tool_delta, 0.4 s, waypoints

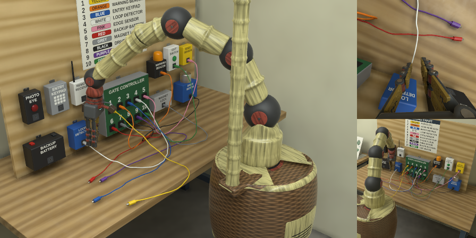R -355 868 1610, -11 99 3, -27 0 -96, 23. Base. Camera 1733, 0 43 90, 100 0 0

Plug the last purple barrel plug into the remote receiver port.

R535540487494501450500
